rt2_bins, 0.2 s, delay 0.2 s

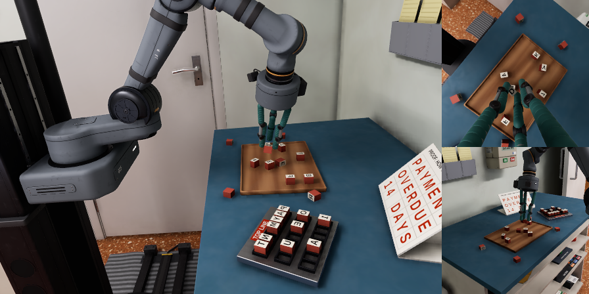R 543 86 88, -10 34 -93, 22 92 31, 26. Base. Camera 458 -711 424, -6 92 -39, 100 2 -9

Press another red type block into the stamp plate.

0 133 104 128 106 143 68 255 128 128 128
